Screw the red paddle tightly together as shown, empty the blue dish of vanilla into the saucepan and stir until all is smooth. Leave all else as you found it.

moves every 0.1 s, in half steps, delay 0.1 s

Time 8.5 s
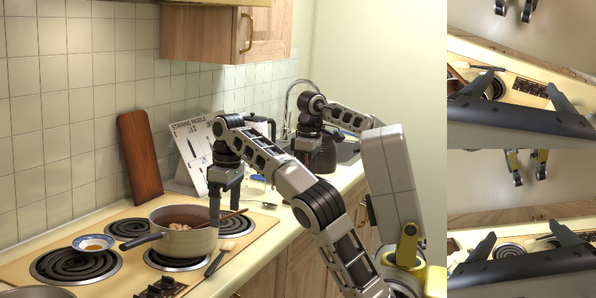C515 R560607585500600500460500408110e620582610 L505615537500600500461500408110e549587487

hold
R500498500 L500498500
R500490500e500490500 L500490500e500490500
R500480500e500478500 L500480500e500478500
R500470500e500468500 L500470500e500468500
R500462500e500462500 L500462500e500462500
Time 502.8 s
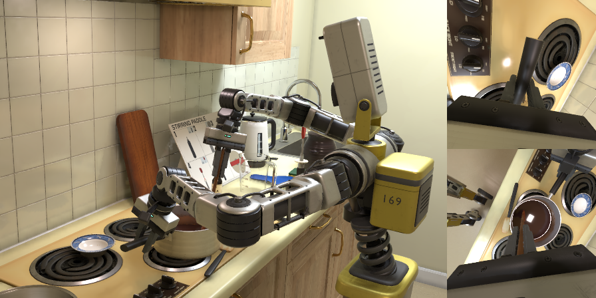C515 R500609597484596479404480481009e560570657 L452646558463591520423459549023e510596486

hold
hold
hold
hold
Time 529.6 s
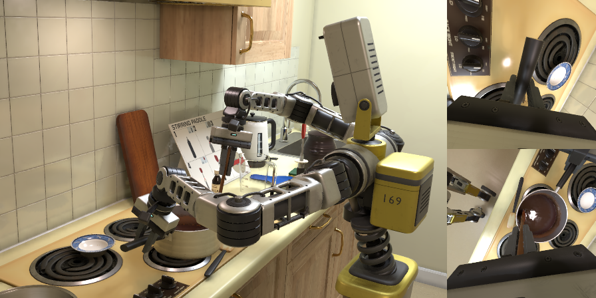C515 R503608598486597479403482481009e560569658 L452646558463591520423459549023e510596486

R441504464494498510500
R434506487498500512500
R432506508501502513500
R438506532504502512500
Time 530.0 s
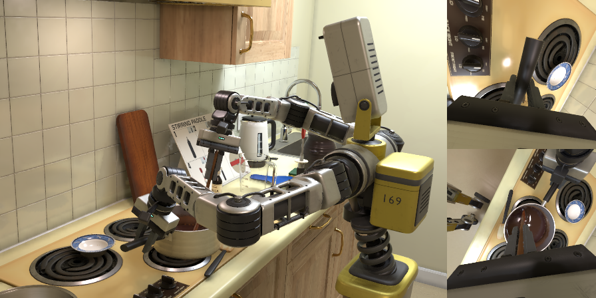C515 R491609592479595476405475481009e557572650 L452646558463591519423459549023e510596486

R451504549509502510500
R476502566511504504500
R501498569513504501500
R527496562512504496500
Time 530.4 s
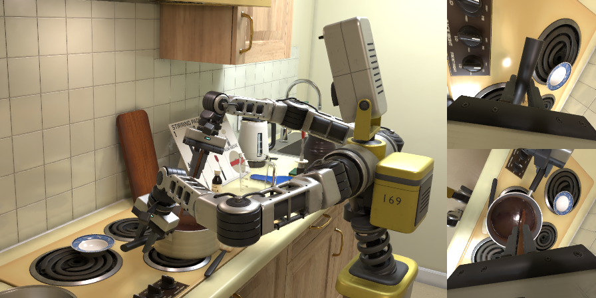C515 R483610603474595482406471482009e558571652 L452646558463591520423459549023e510596486

R549496549510502491500
R564494529504500489500
R568494507501500487500e522484537
R563494482496500488500e515486521
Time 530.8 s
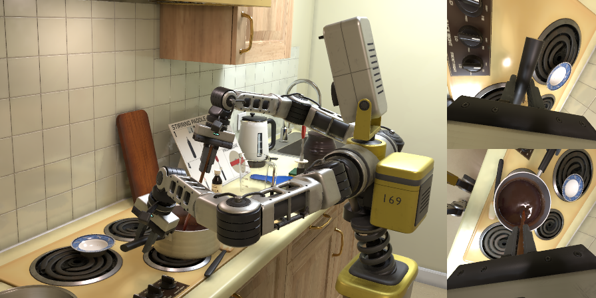C515 R494609612479597488405477481009e563568662 L452646558463591520423459549023e510596486

R554496461494498489500
R529498447491498495500
R504500441490498498500
R487502450491498501500
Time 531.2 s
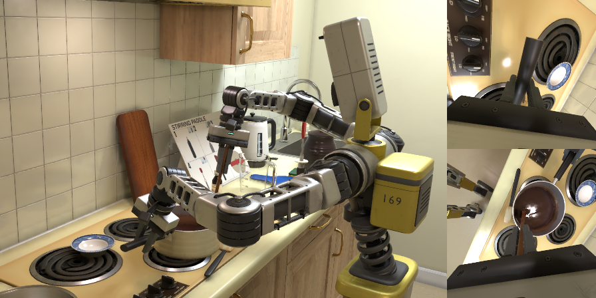C515 R503608603485597483404482481009e562568661 L452646558463591520423459549023e510596486

R481502467492498503500
R485500483
hold
hold
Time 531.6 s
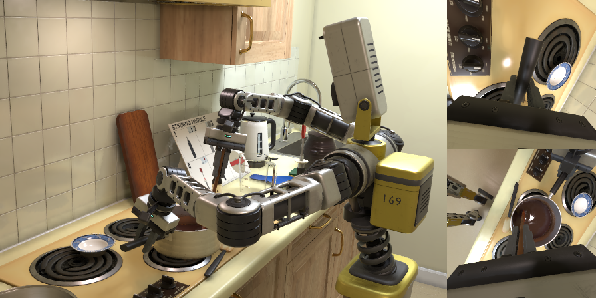C515 R500609597484596479404480481009e560569657 L452646558463591520423459549023e510596486

hold
hold
hold
hold
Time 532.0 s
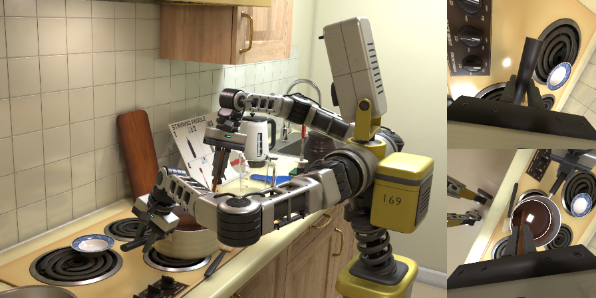C515 R500609597484596479404480481009e560569658 L452646558463591520423459549023e510596486

hold
hold
hold
hold
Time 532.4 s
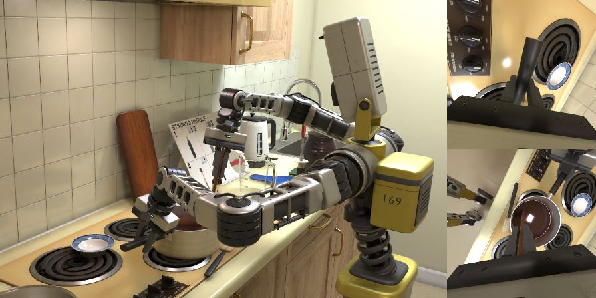C515 R500609597484596479404480481009e560569658 L452646558463591520423459549023e510596486

hold
hold
hold
hold
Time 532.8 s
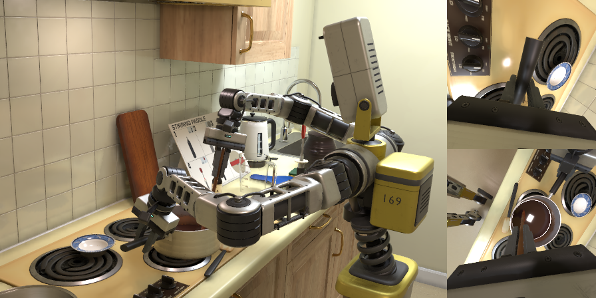C515 R500609597484596479404480481009e560569658 L452646558463591520423459549023e510596486

hold
hold
hold
hold
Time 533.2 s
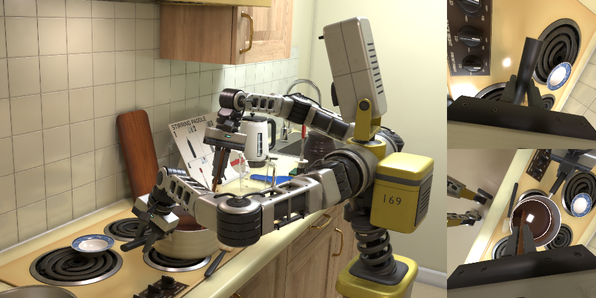C515 R500609597484596479404480481009e560569658 L452646558463591520423459549023e510596486

hold
hold
hold
hold
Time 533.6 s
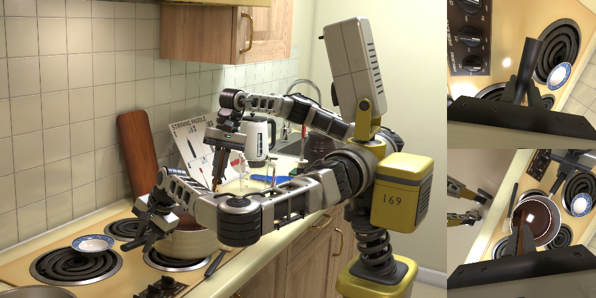C515 R500609597484596479404480481009e560569658 L452646558463591520423459549023e510596486

hold
hold
hold
R484502485497500503500
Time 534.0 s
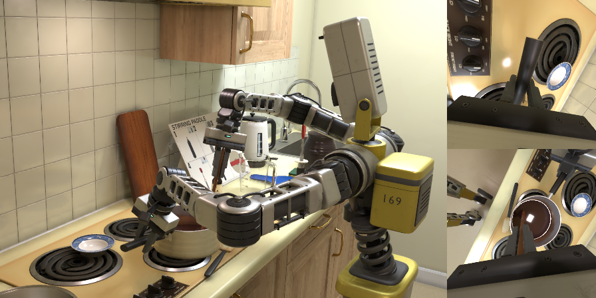C515 R500609597484596479404480481009e560569658 L452646558463591520423459549023e510596486

R467504474495500507500
R448504480496500509500
R436506499500500511500
R439506524505502510500
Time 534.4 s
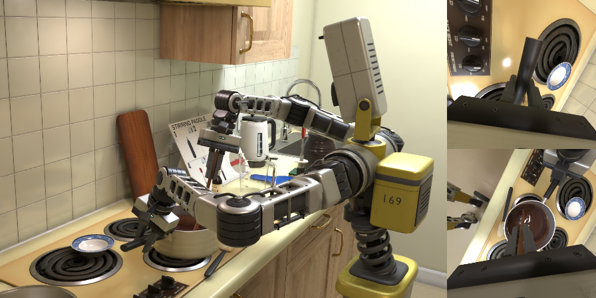C515 R491609594479595476405475481009e557571651 L452646558463591520423459549023e510596486

R454504546507504509500
R480500563510504506500
R505498569513504501500
R533496558511502494500
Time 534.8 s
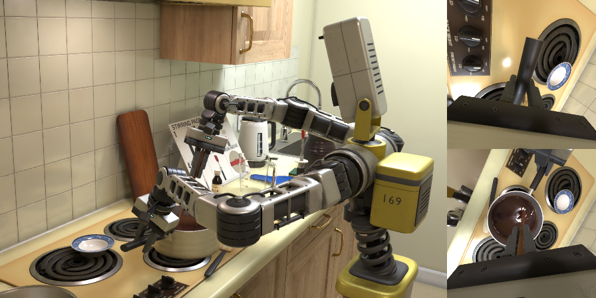C515 R484610604474595483406471482009e558570653 L452646558463591520423459549023e510596486

R552496542508500490500
R565494521504500489500
R567494498499500487500
R560494472494498487500
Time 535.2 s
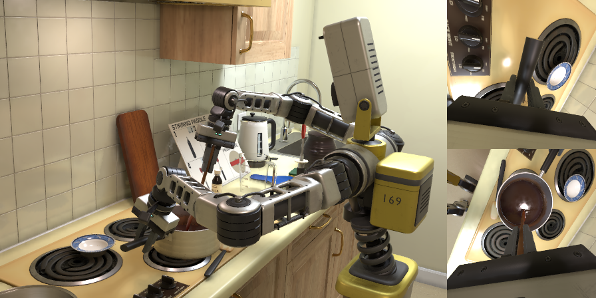C515 R495609611480597488404478481009e563568662 L452646558463591520423459549023e510596486

R547496452491498490500
R522498438489498496500
R498500435487498499500
R471504443490498505500
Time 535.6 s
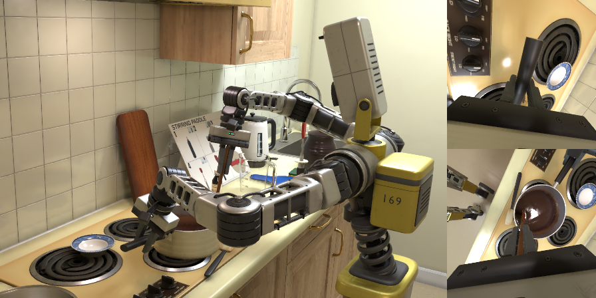C515 R503608601486597481403482481009e561569660 L452646558463591520423459549023e510596486

R451504455492498510500
R436506477496500511500
R432506499499502513500
R438506527504502512500
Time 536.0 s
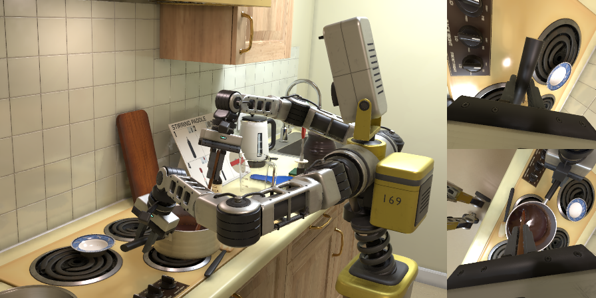C515 R492609593480595476405476481009e557571651 L452646558463591519423459549023e510596486

R451504548509502510500
R478502562511504504500
R507498565513504501500
R536496557510502495500
